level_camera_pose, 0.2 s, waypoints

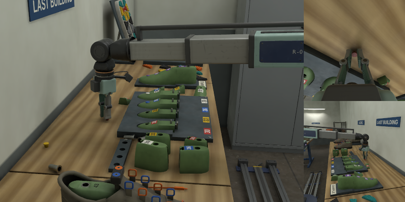R -155 492 1237, 0 100 0, -57 0 82, 15. Camera 517, 1 34 94, 100 -2 0
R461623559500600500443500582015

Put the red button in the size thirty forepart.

R466618557501600501442500582000
